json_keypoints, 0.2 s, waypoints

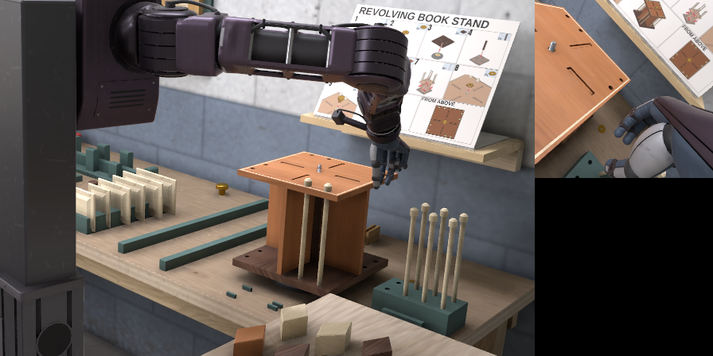R 551 -216 277, 0 1 -100, 95 31 0, 26, tips 12 20 105, 20 58 105, 5 59 105, -9 33 55, -18 33 49. Base. Camera -661 -1161 696, 67 70 -27, 73 -68 6
{"arm": {"points": [551.6, -217.0, 396.7, 529.5, -223.1, 276.8, 572.8, -208.9, 276.7], "thumb": [12.3, 20.3, 104.8], "index": [20.3, 58.2, 105.3], "middle": [4.8, 58.7, 104.9], "ring": [-8.6, 33.4, 55.5], "little": [-18.3, 33.4, 49.4]}, "base": [0.0, 0.0, 0.000]}

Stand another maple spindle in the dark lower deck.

{"arm": {"points": [584.8, -278.9, 379.5, 563.2, -285.5, 259.5, 606.9, -271.5, 259.6], "thumb": [12.4, 20.1, 103.8], "index": [19.3, 58.1, 105.3], "middle": [4.8, 58.8, 104.9], "ring": [-8.7, 33.4, 54.9], "little": [-17.9, 33.4, 49.2]}, "base": [-0.1, -0.6, 0.000]}
